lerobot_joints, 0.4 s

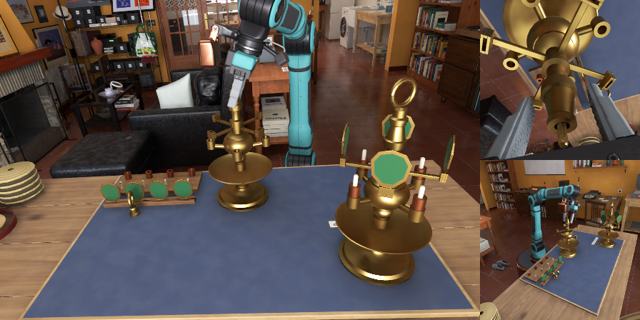R joints 2 3 77 -20 97 79, 679 -97 1163, 4 -34 -94, 99 11 0, 56. Base. Camera 1421 155 1405, -83 -28 -47, -28 96 -8
{"j1.pos": 2.0, "j2.pos": 2.9, "j3.pos": 76.5, "j4.pos": -20.0, "j5.pos": 96.8, "j6.pos": 78.6, "grip.pos": 51, "forward.pos": 0.0, "left.pos": 0.0, "turn_left.pos": 0.0}

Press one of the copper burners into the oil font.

{"j1.pos": 3.0, "j2.pos": 4.6, "j3.pos": 66.9, "j4.pos": -17.2, "j5.pos": 103.3, "j6.pos": 71.3, "grip.pos": 51, "forward.pos": 0.0, "left.pos": 0.0, "turn_left.pos": 0.0}
